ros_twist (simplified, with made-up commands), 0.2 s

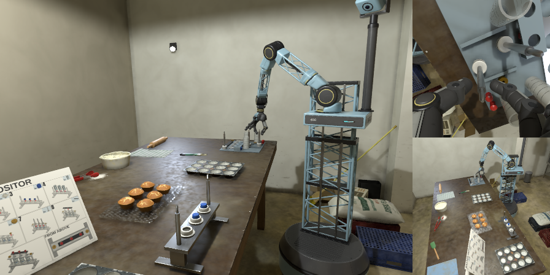R -162 -595 134, -1 -5 -100, -15 -99 5, 30, tips 0 -27 176, 30 124 157, 0 25 178, -30 124 158. Base. Camera 1936 426 566, -78 -60 -20, -60 80 -3

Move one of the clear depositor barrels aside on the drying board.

twist: {linear: {x: 0.000, y: -0.001, z: 0.009}, angular: {x: 0.00, y: 0.00, z: 0.00}}
gripper: {position: 0.032}
thumb: {thumb_x: 0.000, thumb_y: -0.008, thumb_z: -0.001}
index: {index_x: 0.000, index_y: 0.000, index_z: 0.000}
middle: {middle_x: 0.000, middle_y: 0.011, middle_z: 0.000}
ring: {ring_x: 0.000, ring_y: 0.005, ring_z: -0.008}
cmd_vel: {linear: {x: 0.000, y: 0.000}, angular: {z: 0.00}}
